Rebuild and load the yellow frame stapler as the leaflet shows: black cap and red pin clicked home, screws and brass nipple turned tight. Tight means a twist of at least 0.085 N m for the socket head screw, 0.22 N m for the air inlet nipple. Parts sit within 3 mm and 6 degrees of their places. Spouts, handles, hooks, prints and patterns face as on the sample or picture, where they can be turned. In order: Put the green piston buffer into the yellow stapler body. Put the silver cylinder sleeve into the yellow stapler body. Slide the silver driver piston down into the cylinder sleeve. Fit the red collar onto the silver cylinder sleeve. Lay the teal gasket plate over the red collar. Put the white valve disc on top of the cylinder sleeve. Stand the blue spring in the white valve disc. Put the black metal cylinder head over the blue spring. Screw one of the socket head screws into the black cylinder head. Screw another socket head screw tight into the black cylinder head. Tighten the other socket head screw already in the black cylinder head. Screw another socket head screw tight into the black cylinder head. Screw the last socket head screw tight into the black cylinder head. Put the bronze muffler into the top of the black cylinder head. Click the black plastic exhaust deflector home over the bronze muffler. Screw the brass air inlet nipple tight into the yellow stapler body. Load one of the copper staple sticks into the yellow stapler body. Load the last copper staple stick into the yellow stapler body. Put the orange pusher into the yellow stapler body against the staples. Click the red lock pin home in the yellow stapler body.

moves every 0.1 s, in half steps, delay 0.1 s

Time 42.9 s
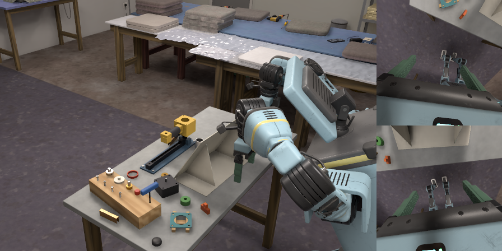C528 R580680607500600500546500589110e632644661 L548674517500600500547500588110e573631445

hold
E510501
E535505
E568510
E599515
E618517
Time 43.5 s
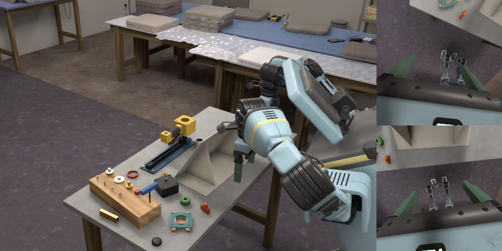C528 R580680607500600500546500589110e632644661 L548674517500600500547500588110e573631445

E618517
E601514
E568510
hold
hold
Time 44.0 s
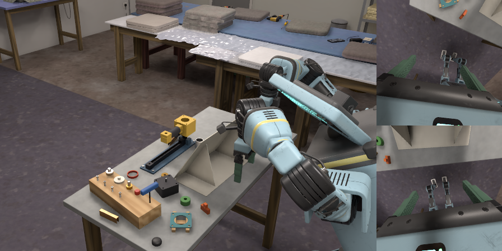C528 R580680607500600500546500589110e632644661 L548674517500600500547500588110e573631445

hold
hold
hold
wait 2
R500494500e492510503 L500494500
R500482500e479518505 L501482498e512474502
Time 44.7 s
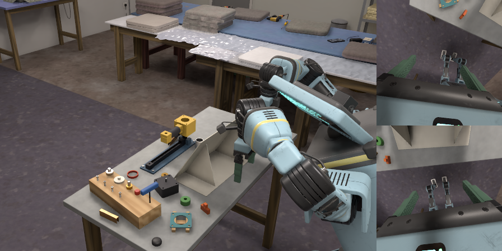C528 R580680607500600500546500589110e632644661 L548674517500600500547500588110e573631445

R502468501e476514503 L503466499e520454501
R503454499502500501500e476502499 L502454501501500503500e521444504
R501446498e477492492 L500446500e520442506
R501448498e484484492 L500446500e516446504
R500456500e491480495 L500454500e512450504
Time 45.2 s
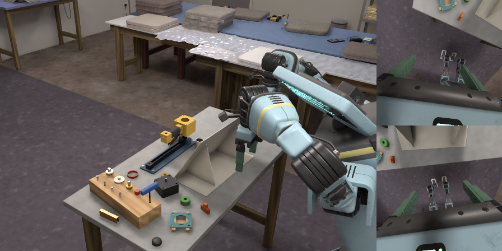C528 R580668606499600501546500589110e626645661 L548662517499600500547500588110e577619445

R500460500e494478495 L500460500e511452501
R500458500e495474493 L501458498e511452501
R500460500e498470495 L501460498e511452501
R500462500e505466496 L502462501e510450503
R500462500e507462495 L499462502e510448503
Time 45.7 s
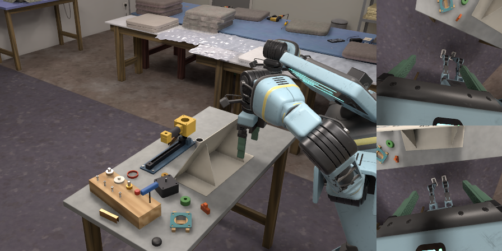C528 R580656606499600501546500589110e624638659 L548651517499600500547500588110e580606446

R500464500e507462495 L497462501e510448503
R499476502e511468497 L497474501e505452503
R496494503498500499500e507484499 L496492503499500497500e500468504
L496502503
hold
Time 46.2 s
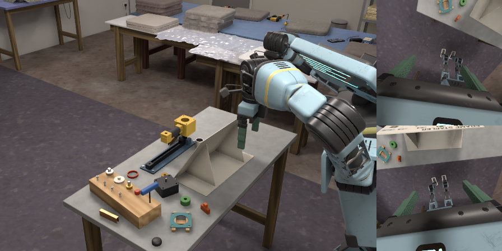C528 R580650607500600500546500589110e626630658 L548645517501600500547500588110e582593447

hold
hold
R501498498
hold
L500500500 B500502499
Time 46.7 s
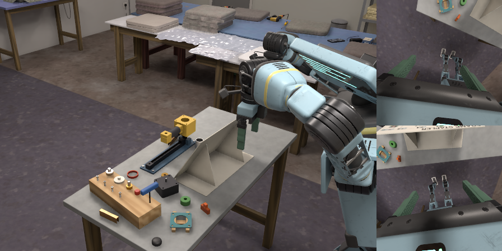C528 R580650607499600500546501589110e626630658 L548645517501600500547500588110e582593448

B500504498
B500506496
B500507495
B500509494
B500510493
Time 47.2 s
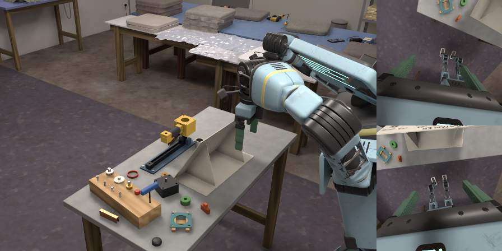C528 R579650605499600500547501588110e627630657 L546645516501600500548500588110e580593446

B500512492
B500514491
B500516490
B500518489
B500519488
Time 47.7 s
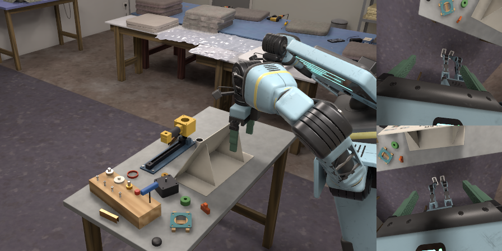C528 R578650601499600500550501587110e627630652 L542645514501600500551500586110e573593443

B500520487
B500522485
B500524484
B500525484
R498500499501500498500 B501526483
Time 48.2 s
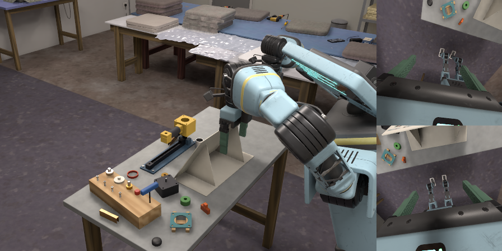C528 R576650595499600500555501584110e628630643 L535645510500600500556500583110e563593438

R500500500 B501528482
B500529481
B500530481
R501498498 B500531480
B501533479
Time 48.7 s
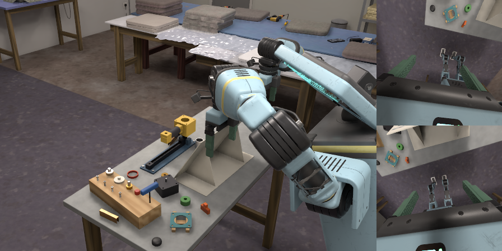C528 R572650588500600500561500580110e627630632 L526645505500600500561500579110e549593431

B501534478
B500535477
B500535477
B501536477
B501537476
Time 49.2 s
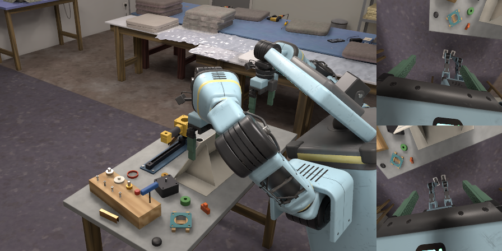C528 R568650579500600500567500574110e626630618 L514645500500600500568500574110e531593425

B501538475
B500538475
B500539475
B501539475
B501540474
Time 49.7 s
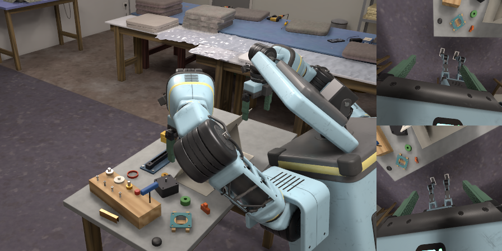C528 R562650569500600500574500567110e623630603 L501644496500600500574500567110e511593420

B501540474
B501541473
B501541473
B500541474
B500540474
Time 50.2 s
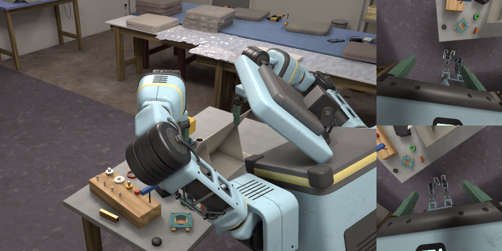C528 R554650560500600500580500560110e619630587 L486645494500600500581500559110e488593417

B501540474
B501540473
B501540474
B501540474
B501540474
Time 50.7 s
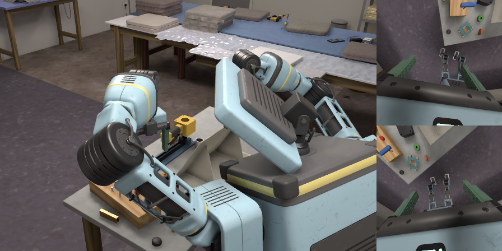C528 R546650552500600500586500551110e613630572 L472645492500600500586500551110e466593415

B500540474
B500539475
B501538476
B501537476
B501536476
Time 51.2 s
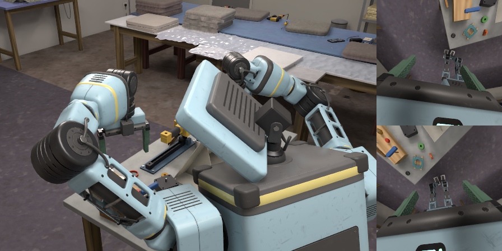C528 R537650544500600500590500543110e606630558 L457645492500600500591500542110e444593416

B500535477
B500535478
B500534478
B501533479
B501532479
